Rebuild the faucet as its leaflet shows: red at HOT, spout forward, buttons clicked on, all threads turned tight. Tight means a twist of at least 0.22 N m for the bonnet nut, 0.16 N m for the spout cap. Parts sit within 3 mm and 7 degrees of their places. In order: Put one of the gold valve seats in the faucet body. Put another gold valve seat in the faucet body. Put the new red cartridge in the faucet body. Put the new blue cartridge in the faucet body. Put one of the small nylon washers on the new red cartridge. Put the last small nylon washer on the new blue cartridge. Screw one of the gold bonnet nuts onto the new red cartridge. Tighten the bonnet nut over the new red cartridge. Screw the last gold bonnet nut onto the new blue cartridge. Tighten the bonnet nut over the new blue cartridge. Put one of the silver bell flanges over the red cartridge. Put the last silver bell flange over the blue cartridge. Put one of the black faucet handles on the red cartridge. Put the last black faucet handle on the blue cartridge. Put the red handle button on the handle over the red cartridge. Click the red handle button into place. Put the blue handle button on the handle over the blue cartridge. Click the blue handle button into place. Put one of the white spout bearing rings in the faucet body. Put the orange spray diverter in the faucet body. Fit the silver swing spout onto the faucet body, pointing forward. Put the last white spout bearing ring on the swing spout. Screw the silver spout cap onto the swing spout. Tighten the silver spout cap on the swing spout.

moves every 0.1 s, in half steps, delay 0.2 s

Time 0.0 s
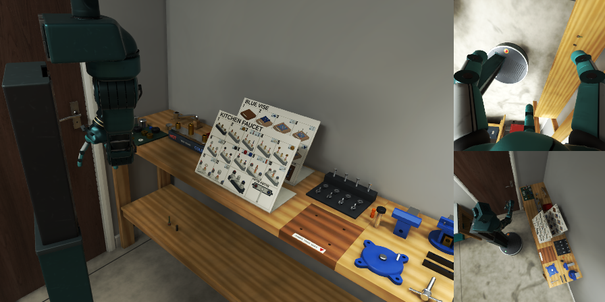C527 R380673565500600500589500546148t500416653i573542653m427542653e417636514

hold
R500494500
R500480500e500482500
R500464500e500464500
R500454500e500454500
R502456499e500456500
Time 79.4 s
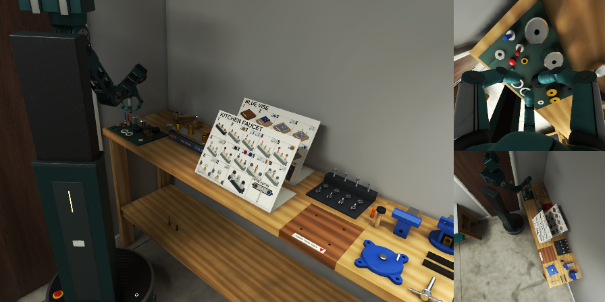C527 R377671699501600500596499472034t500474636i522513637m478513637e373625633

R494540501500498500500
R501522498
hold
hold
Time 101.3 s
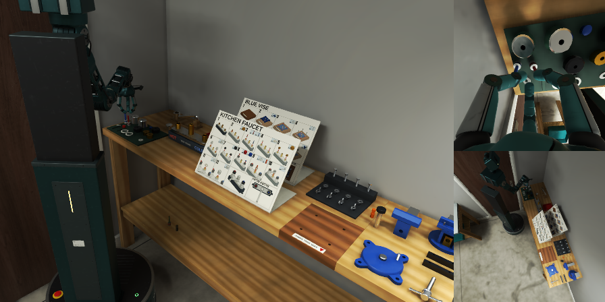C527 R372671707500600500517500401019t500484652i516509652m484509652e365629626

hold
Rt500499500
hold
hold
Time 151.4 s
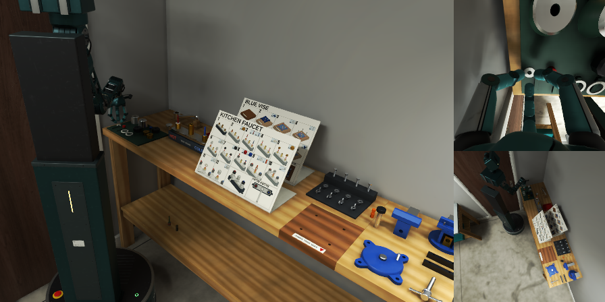C527 R358684703500600500533500406020t500482652i516509653m484509652e360632620

hold
hold
hold
hold
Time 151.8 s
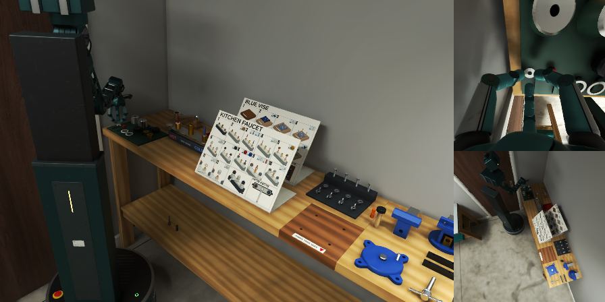C527 R358684703500600500533500406020t500482652i516509653m484509652e360632620

hold
R500508500500504500500
R500514500500506500500
R498520499500508500500
R498520499500506500500
R499518497
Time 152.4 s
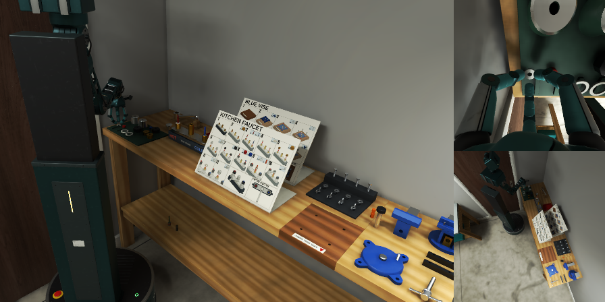C527 R358686703500600500530500405020t500482652i516509653m484509652e360632620

R500512500
R502506501
hold
hold
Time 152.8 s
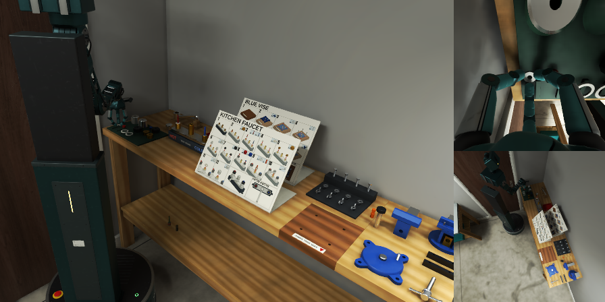C527 R358689703500600500529500404019t500482652i515509652m484509652e360632620

Rt500505500i496498500m504498500
hold
Ri496498500m504498500
Rt500501500i499500500m501500500
Rt500506497i492496496m507496496
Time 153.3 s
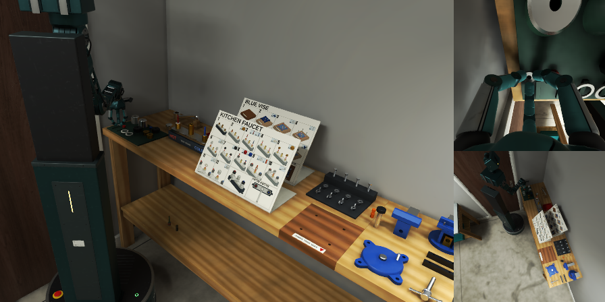C527 R358688703500600500529500404013t500486652i512507653m487508652e360632620

Rt500507497i491495495m509495495
Rt500507497i491495495m509495495
Ri490494495m510494495
Rt500508496i489493494m511493494
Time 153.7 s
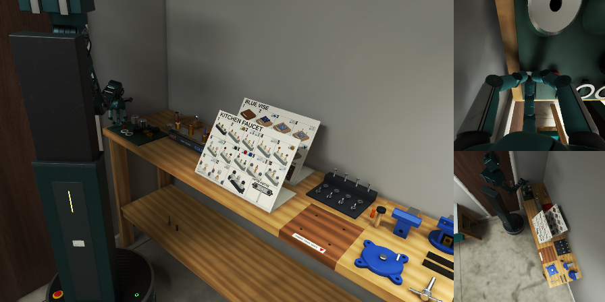C527 R358688703500600500529500404009t500488652i511506652m488507652e360632620

Rt500509496i488493493m513493493
Rt500510495i487492492m514492492
R498502499t500511494i486492491m515492491
R499494497t500512494i485491491m516491491
R500486500i484491490m517490490
R502482501t500513493i483490489m518490489
R500484500
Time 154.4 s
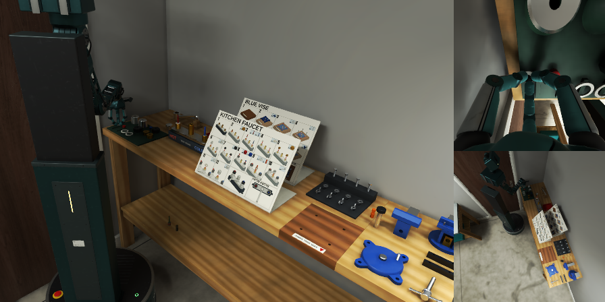C527 R358687703500600500529500404009t500488652i511506652m488507652e360632620

hold
R500498500
hold
hold
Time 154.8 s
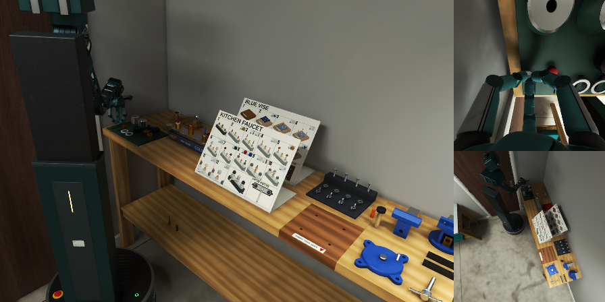C527 R358685703500600500529500404009t500488652i511506652m488507652e360632620

R506486499
R515474495500502500500
R537468486500506500500
R563468476500510500500
R586466474500514500500
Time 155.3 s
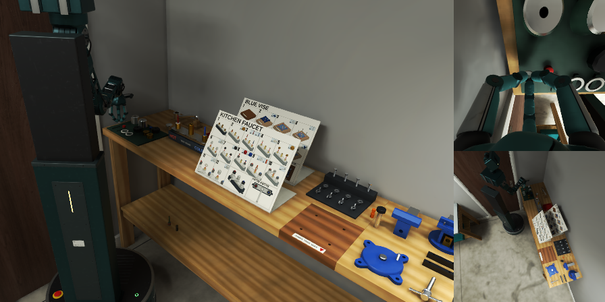C527 R362681701500600500527500404009t500488652i511506652m488507652e361633619

R598464473499516502500
R603464473499516502500
R604464474498516499500
R604466471498518499500
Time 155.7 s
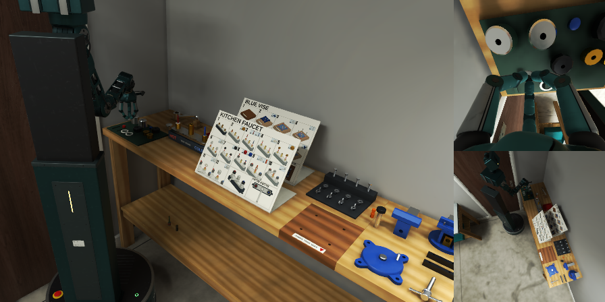C527 R381673696499600500516500401009t500488652i511506652m488507652e367633617

R603466466498518499500
R600468459501518498500
R596470457501516498500
R589472455498516499500
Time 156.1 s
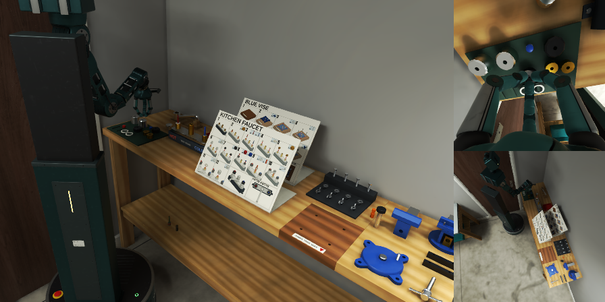C527 R403666689499600500503500400009t500488652i511506652m488507652e374632617

R582472453498516499500
R578474448498514499500
R577474443498514499500
R578472438500516500500
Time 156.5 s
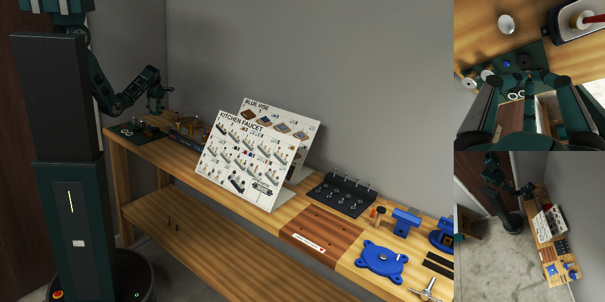C527 R421660678500600500492500400009t500488652i511506652m488507652e381631615

R581470433500518500500
R581472429498518499500
R582472427498516499500
R584472435500514500500
